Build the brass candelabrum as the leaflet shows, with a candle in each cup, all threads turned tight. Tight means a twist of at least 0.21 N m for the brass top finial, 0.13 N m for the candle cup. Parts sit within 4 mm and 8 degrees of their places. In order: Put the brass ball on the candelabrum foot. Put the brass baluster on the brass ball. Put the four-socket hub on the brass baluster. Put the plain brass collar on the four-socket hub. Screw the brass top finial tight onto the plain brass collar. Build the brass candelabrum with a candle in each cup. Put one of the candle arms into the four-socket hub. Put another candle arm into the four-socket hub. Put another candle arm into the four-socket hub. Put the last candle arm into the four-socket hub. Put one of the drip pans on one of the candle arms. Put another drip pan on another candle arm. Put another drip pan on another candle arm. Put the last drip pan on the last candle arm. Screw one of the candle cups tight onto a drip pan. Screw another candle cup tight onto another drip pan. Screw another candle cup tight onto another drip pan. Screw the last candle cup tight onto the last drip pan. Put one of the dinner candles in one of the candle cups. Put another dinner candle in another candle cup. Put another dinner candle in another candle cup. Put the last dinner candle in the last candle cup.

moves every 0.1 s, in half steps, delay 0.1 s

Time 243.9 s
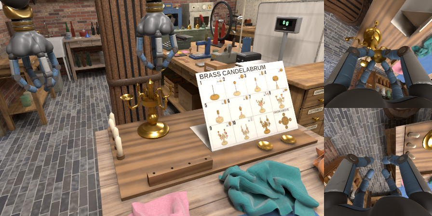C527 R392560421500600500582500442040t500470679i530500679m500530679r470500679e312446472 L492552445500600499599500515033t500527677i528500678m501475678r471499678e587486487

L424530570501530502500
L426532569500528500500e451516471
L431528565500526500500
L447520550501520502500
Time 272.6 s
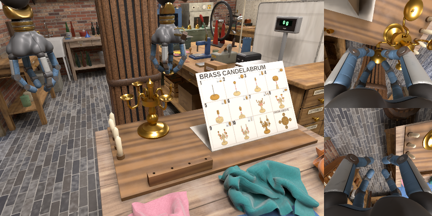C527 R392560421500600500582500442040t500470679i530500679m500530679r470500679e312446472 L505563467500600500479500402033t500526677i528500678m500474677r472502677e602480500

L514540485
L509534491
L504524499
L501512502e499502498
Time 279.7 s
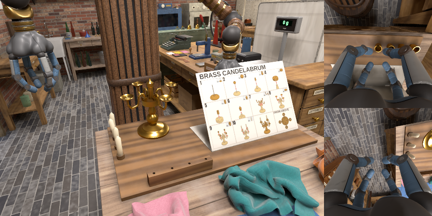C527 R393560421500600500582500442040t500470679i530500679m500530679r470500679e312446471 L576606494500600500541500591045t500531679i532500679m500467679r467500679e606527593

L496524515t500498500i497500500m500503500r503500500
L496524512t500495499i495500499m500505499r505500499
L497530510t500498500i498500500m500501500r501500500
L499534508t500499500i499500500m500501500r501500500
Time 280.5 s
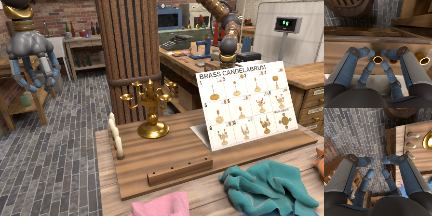C527 R393560421500600500582500442040t500470679i530500679m500530679r470500679e312446471 L575618497500600500541500591035t500527678i527500678m500473677r473500678e603530596

Li501500500r499500500
hold
Lt500497500i496500500m500503500r503500500
Lt500495500i495500500m500505500r505500500
Lt500495500i495500500m500506500
Lt500494500i494500500m500506500r505500500
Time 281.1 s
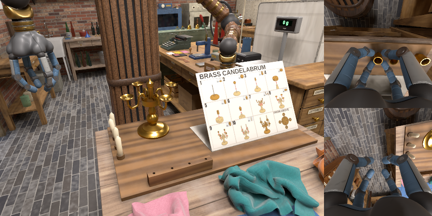C527 R393560421500600500582500442040t500470679i530500679m500530679r470500679e312446471 L575618497500600500541500591034t500526679i526500679m500473679r473500679e603530596

Lt500495500i495500500m500506500r505500500
Lt500495500i495500500m500506500r505500500
Lt500500499i499500499m500501499r503500499
Lt500495497i493500496m500507496r506500496
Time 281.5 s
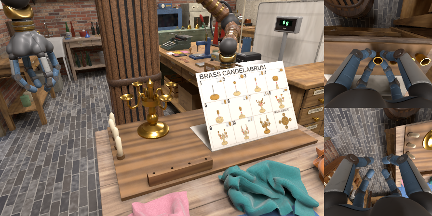C527 R393560421500600500582500442040t500470679i530500679m500530679r470500679e312446471 L575618497500600500541500591024t500521680i521500680m500478680r478500680e603530596

Lt500491495i488500493m500512493r511500494
Lt500488494i484500492m500516491r515500492
hold
Lt500490495
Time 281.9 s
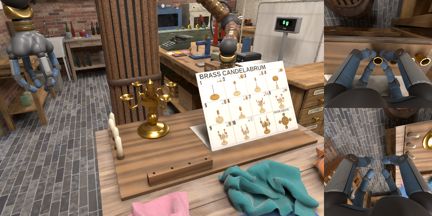C527 R393560421500600500582500442040t500470679i530500679m500530679r470500679e312446471 L575618497500600500541500591022t500520679i520500679m500479679r479500678e603530596

hold
hold
L497468500
L495436496499498498500
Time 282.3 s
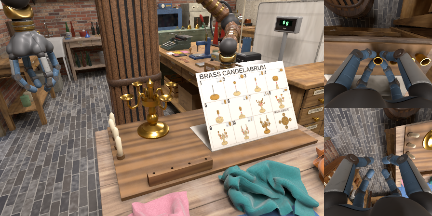C527 R393560421500600500582500442040t500470679i530500679m500530679r470500679e312446471 L575618497500600500541500591022t500520679i520500679m500479679r479500678e603530596

L486418483499488498500
L472414471500476500500
L461412459502468499500
L457414452502466499500e515500416
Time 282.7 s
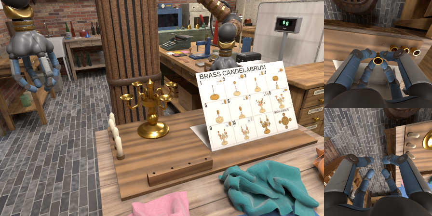C527 R393560421500600500582500442040t500470679i530500679m500530679r470500679e312446471 L571600492500600500529500596022t500520679i520500679m500479679r479500678e604529592

L454416449500464500500e543460401
L454414449500462500500e555434391
L454414449500462500500e552422386
L456414451500464500500e546412385
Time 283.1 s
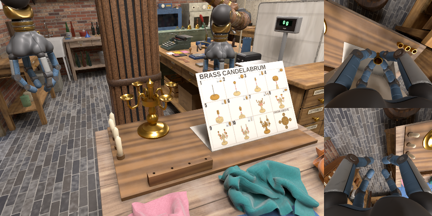C527 R393560421500600500582500442040t500470679i530500679m500530679r470500679e312446471 L561581481501600501502499600022t500520679i520500679m500479679r479500678e611523573

L456414451500464500500e536410387
L453416450500462500500e522412389
L447420449498462501500e506422391
L441428446498462501500e496424390
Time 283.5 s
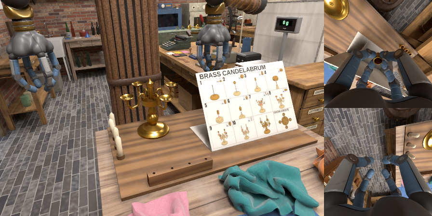C527 R393560421500600500582500442040t500470679i530500679m500530679r470500679e312446472 L550562469502600501473499596022t500520679i520500679m500479679r479500678e619504548

L432442445500460500500e477448387
L424454444499460498500e465456388
L415472445497460500500e458456391
L409486447497462500500e445480397
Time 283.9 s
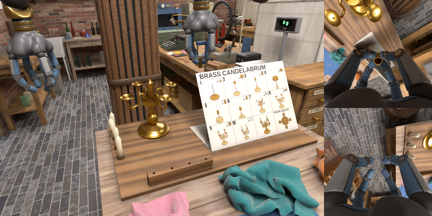C527 R393560421500600500582500442040t500470679i530500679m500530679r470500679e312446472 L534551457503600502446500584022t500520679i520500679m500479679r479500678e615490523

L408498452498462501500e436506408
L406504456498462501500e429516416
L403510463497462500500e426520422
L401514467497464500500e420522427
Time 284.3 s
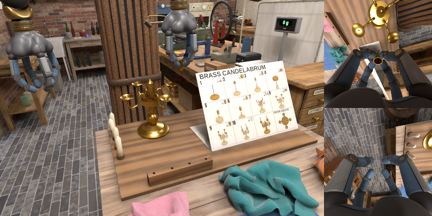C527 R392560421500600500582500442040t500470679i530500679m500530679r470500679e312446472 L513551446503600502424501565022t500520679i520500679m500479679r479500678e601489502

L400520472497464500500e417526434
L399524478497462500500e417526441
L400526482497464500500e414526448
L401526484497464500500e411526453
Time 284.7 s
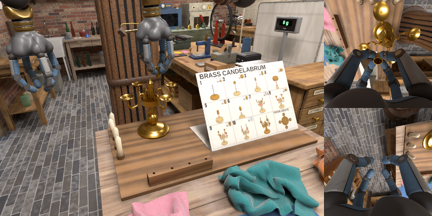C527 R392560421500600500582500442040t500470679i530500679m500530679r470500679e312446472 L491555439504600503409502540022t500520679i520500679m500479679r479500678e583493486

L403526483497464500500m501515493e411524457
L409526485497466500500e416520464
L432520489497476500500
L457512494496484501500
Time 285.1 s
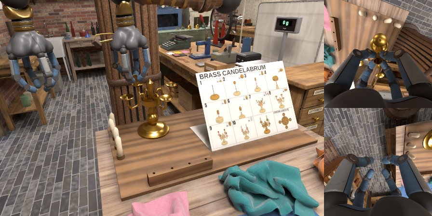C527 R392560421500600500582500442040t500470679i530500679m500530679r470500679e312446472 L469561435504600504401504516022t500520679i520500679m500479679r479500678e563498477

L483506500
L500500503
hold
hold
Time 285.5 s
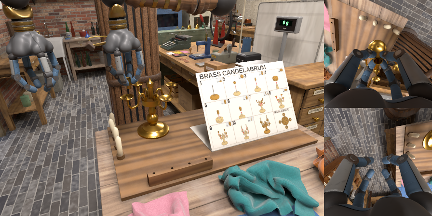C527 R393560421500600500582500442040t500470679i530500679m500530679r470500679e312446471 L466562434504600502401504511022t500520679i520500679m500479679r479500678e558500475

hold
hold
hold
hold
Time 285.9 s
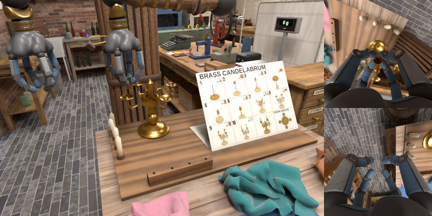C527 R392560421500600500582500442040t500470679i530500679m500530679r470500679e312446472 L465562434504600502401504511022t500520679i520500679m500479679r479500678e558500475

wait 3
L502498503
hold
hold
L492512496500496500500
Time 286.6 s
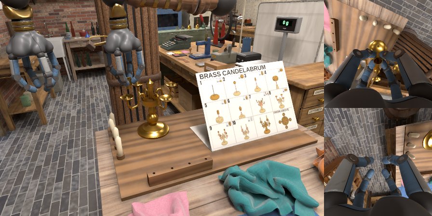C527 R392560421500600500582500442040t500470679i530500679m500530679r470500679e312446472 L466562434504600502401503511022t500520679i520500679m500479679r479500678e558500475

L485528489500492500500
L486530490
L493522497
L501514502e497502500
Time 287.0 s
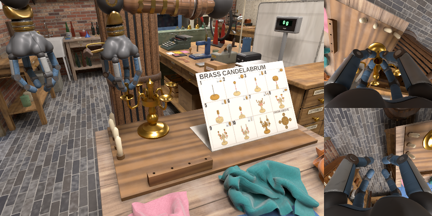C527 R392560421500600500582500442040t500470679i530500679m500530679r470500679e312446472 L463568432504600503400504507022t500520679i520500679m500479679r479500678e555502475

L503508505e499498498
L502506503
L502506503
hold
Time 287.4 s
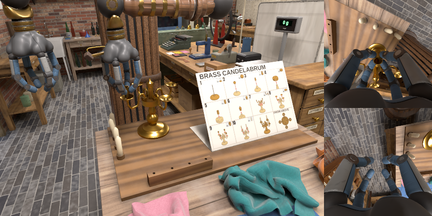C527 R393560421500600500582500442040t500470679i530500679m500530679r470500679e312446472 L463570432504600502400504507022t500520679i520500679m500479679r479500678e555502475

Li485501492m501515492
hold
hold
L502500503
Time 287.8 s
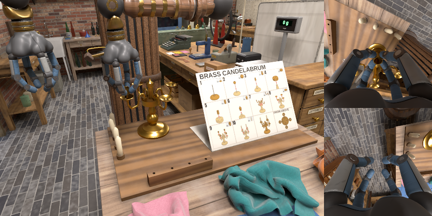C527 R392560421500600500582500442040t500470679i530500679m500530679r470500679e312446472 L463571432504600502400504507022t500520679i520500679m500479679r479500678e555503475

L502502503
L501502504
L501502504500506500500
L501500504501540502500
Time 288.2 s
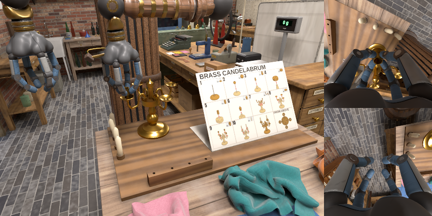C527 R393560421500600500582500442040t500470679i530500679m500530679r470500679e312446472 L463571432504600502400504508022t500520679i520500679m500479679r479500678e555503475

L501498502504578502500e499472488
L501498502504594502500
L502498503504598502500e501466487
L502498503504598502500
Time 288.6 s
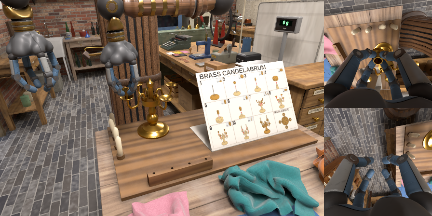C527 R392560421500600500582500442040t500470679i530500679m500530679r470500679e312446472 L463572432504600503421501561021t500520679i520500679m500479679r479500678e555499474

L502498503504598502500e499470488
L502498503505598504500
L502498503505596504500e499474491
L501498502504596502500
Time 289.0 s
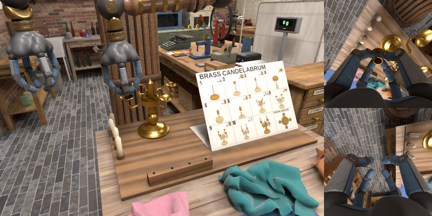C527 R392560421500600500582500442040t500470679i530500679m500530679r470500679e312446472 L463572432504600503484498599022t500520679i520500679m500479679r479500678e556492472

L502498503504598502500e496474491
L502498503504598502500
L502498503504596502500e494478492
L501498504504594502500
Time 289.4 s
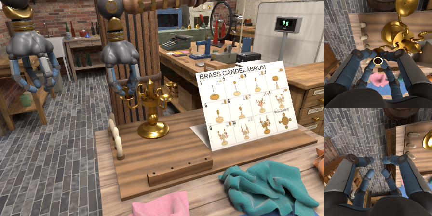C527 R392560421500600500582500442040t500470679i530500679m500530679r470500679e312446472 L463572432504600503555495584022t500520679i520500679m500479679r479500678e556487470

L502498503504592502500e495478493
L502498503504592502500
L501498502504594502500e494484495
L501498502504594502500e494484495
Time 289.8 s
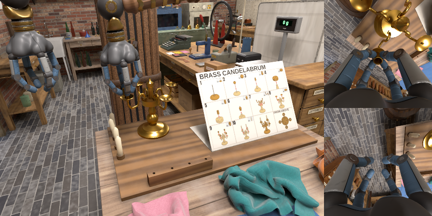C527 R392560421500600500582500442040t500470679i530500679m500530679r470500679e312446472 L463572432504600503596495528022t500520679i520500679m500479679r479500678e556482469

L502498503502592503500e497482495
L502498503502592503500
L502498503504594502500e491486494
L500498503504594502500
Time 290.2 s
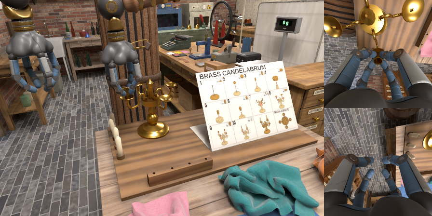C527 R393560421500600500582500442040t500470679i530500679m500530679r470500679e312446472 L463572432504600502591497458022t500520679i520500679m500479679r479500678e556479468

L501498502504592502500e495486496
L502498503502592503500
L502498503502594503500e495486496
L502498503504594502500
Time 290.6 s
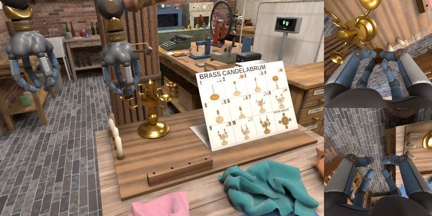C527 R392560421500600500582500442040t500470679i530500679m500530679r470500679e312446472 L463572432504600502541501409022t500520679i520500679m500479679r479500678e555475467

L501498502504594502500e492490496
L501498502502592503500
L502498503502592503500e492490496
L502498503502594503500
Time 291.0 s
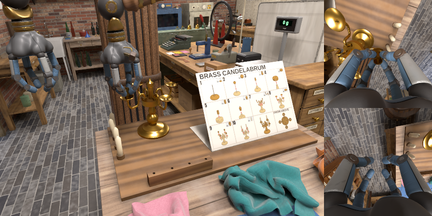C527 R392560421500600500582500442040t500470679i530500679m500530679r470500679e312446472 L463572432504600502472503404022t500520679i520500679m500479679r479500678e554473467

L501498502504594502500e493494497
L500498503504578502500
L501498504501542502500
L502498503
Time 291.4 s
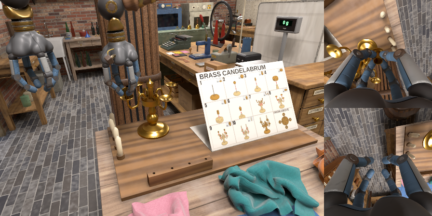C527 R392560421500600500582500442040t500470679i530500679m500530679r470500679e312446472 L463572432504600503421505439022t500520679i520500679m500479679r479500678e554471466

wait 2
L502498503500500500500t500493497i491500496m500509495r508500496
Lt500499499i498500499m500502499r501500499
L501498502500498500500t500501500i501500500m500499500r499500500
L502500503500494500500t500502500i502500500m500499500r499500500
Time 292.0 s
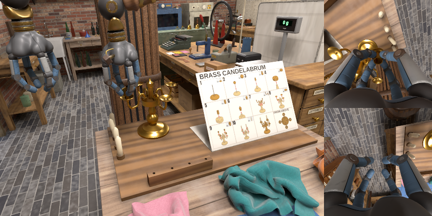C527 R392560421500600500582500442040t500470679i530500679m500530679r470500679e312446472 L463572432503600502420504440023t500521679i520500679m500479679r478500679e554471466

L501500504499484498500t500502500i502500500m500498500r498500500e493496497
L501498504499470498500t500502500i502500500m500497500r498500500
L500498503497442500500t500503500i504500500m500496500r496500500e500524503
L501498502496418498500i503500500r498500500e507552510
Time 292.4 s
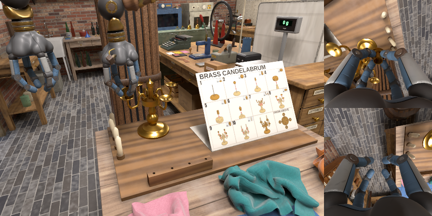C527 R393560421500600500582500442040t500470679i530500679m500530679r470500679e312446472 L463572432504600503428505430027t500523679i523500679m500477679r476500679e554470466

L503498505496408498500
L502498503496404498500e501524504
L501498502496404498500
L500500503496406498500
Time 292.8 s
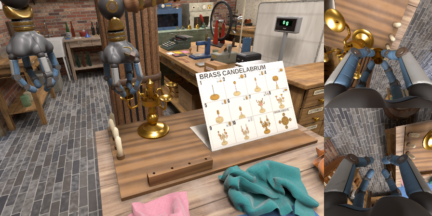C527 R393560421500600500582500442040t500470679i530500679m500530679r470500679e312446472 L463571432503600502488503401033t500526679i526500679m500474679r474500679e556478468

L501498504496406498500e494520502
L501498504498404497500
L501498504496404498500e494518502
L502498503496406498500
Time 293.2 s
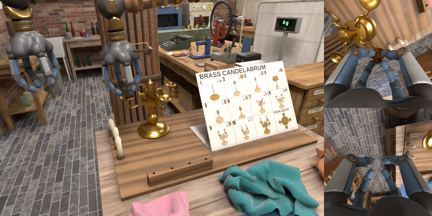C527 R392560421500600500582500442040t500470679i530500679m500530679r470500679e312446472 L463571432503600503557500418033t500526679i526500679m500474679r474500679e556483469

L502498503496406498500e498518504
L502500503496404498500
L501498502496404498500e492520503
L500498503498406497500
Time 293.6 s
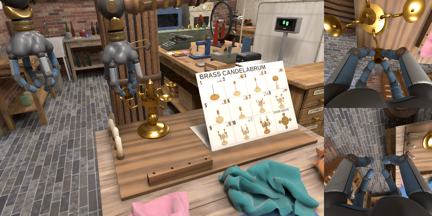C527 R393560421500600500582500442040t500470679i530500679m500530679r470500679e312446472 L463571432503600502597497477033t500526679i526500679m500474679r474500679e557487470

L501498504498406497500
L502500503496406498500e493524505
L502500503496408498500
L502498503496412498500e496508501
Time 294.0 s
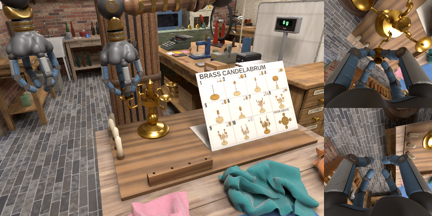C527 R392560421500600500582500442040t500470679i530500679m500530679r470500679e312446471 L463571432504600503588495547033t500526679i526500679m500474679r474500679e556492472

L502498503496414498500
L501498502496410498500e491514501
L501500504496406498500
L502498503496406498500
